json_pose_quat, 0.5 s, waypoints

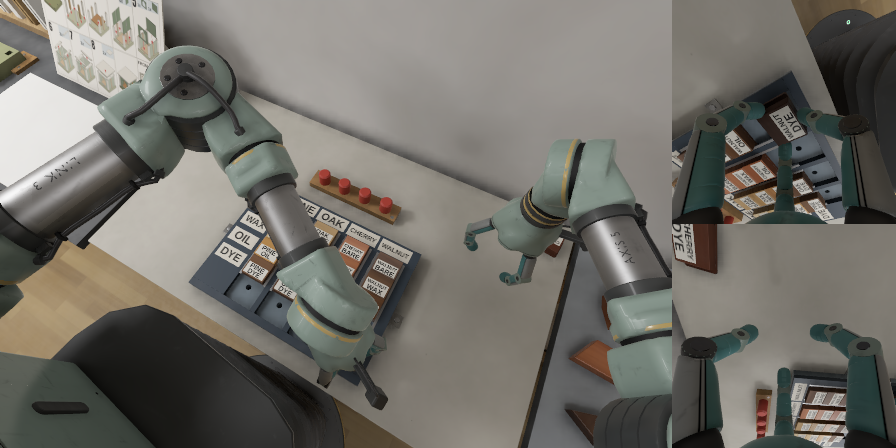R 609 -237 87, 0 0 -100, -96 29 0, 67, tips 0 -41 146, 36 21 147, -36 21 147. L 320 -106 58, 0 -7 -100, -99 -11 0, 46, tips 0 25 145, 30 -16 146, -30 -16 146. Base. Camera 253 -149 655, 37 28 -88, 58 -81 -2
{"right": {"position": [0.609, -0.237, 0.087], "rotation": [0.001, 0.595, -0.804, -0.001], "gripper": 0.067, "thumb": [0.000, -0.041, 0.146], "index": [0.036, 0.021, 0.147], "middle": [-0.036, 0.021, 0.147]}, "left": {"position": [0.320, -0.106, 0.058], "rotation": [0.024, 0.745, -0.666, 0.024], "gripper": 0.046, "thumb": [0.000, 0.025, 0.145], "index": [0.030, -0.016, 0.146], "middle": [-0.030, -0.016, 0.146]}, "base": [0.000, 0.000, 0.000]}

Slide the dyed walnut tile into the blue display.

{"right": {"position": [0.608, -0.236, 0.087], "rotation": [0.002, 0.595, -0.804, -0.001], "thumb": [0.000, -0.042, 0.146]}, "left": {"position": [0.319, -0.104, 0.058], "gripper": 0.031, "thumb": [0.000, 0.020, 0.143], "index": [0.013, -0.011, 0.141], "middle": [-0.014, -0.011, 0.141]}}
